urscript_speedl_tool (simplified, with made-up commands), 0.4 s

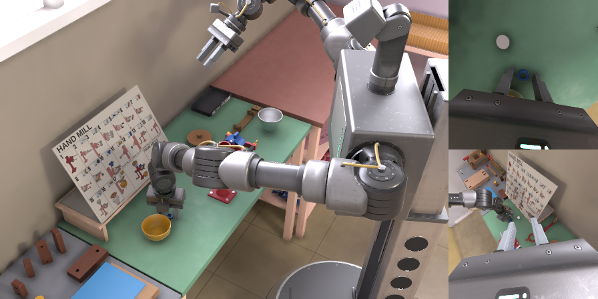R -57 796 1332, -65 66 -39, -52 0 86, 32. L -172 1210 1090, 2 99 15, 99 0 -15, 40. Base. Camera 1908, 0 65 76, 100 0 0

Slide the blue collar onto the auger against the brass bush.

right: speedl(in_tool([0.000, 0.000, 0.000, 0.00, 0.00, 0.00]), a=5)
right: rq_move(180)
left: speedl(in_tool([0.000, 0.000, 0.000, 0.00, 0.00, 0.00]), a=5)
left: rq_move(233)
set_base([0.000, 0.000, 0.000])
